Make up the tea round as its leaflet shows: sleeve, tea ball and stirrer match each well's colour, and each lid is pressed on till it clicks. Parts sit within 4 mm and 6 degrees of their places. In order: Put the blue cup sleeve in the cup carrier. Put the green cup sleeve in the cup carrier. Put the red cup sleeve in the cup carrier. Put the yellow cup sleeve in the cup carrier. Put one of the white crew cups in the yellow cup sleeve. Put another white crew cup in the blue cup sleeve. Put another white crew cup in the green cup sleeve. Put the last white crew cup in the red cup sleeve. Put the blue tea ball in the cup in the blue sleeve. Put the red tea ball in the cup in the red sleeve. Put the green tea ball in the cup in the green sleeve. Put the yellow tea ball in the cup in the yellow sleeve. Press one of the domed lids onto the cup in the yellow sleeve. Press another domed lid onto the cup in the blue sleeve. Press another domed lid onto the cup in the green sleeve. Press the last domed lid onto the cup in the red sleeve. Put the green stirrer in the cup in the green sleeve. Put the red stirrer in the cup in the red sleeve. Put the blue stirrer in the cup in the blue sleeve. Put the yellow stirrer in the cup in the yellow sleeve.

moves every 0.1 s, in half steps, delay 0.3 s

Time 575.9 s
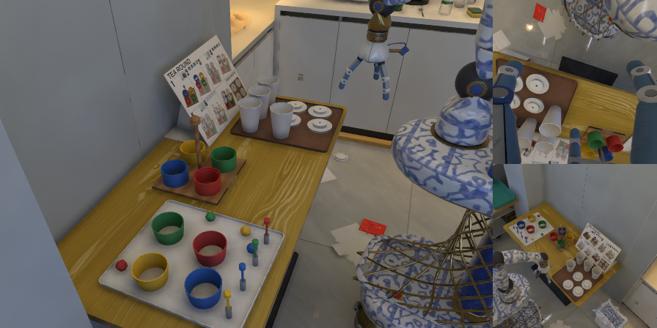C537 R596643542500600500445500417142t500418647i571541647m429541647e651535502

hold
R500494500
R500480500e502482499
R500464500e500464500
R500454500e500456500
R500452500e502458499
R500458500e500458500
R500472500e494462505
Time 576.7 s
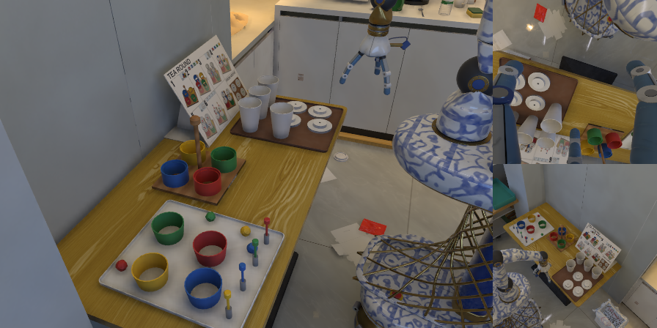C537 R596636541500600500445500417142t500418647i571541647m429541647e652529501

hold
hold
hold
hold
hold
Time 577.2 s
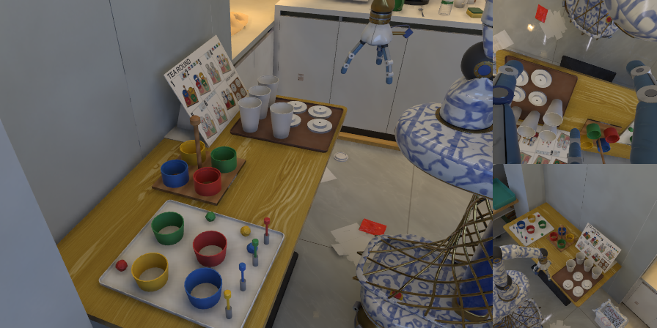C537 R596630541500600499445500417142t500418647i571541647m429541647e651522502

B501501500
B504503502
B510507504
B517512507
B524517509
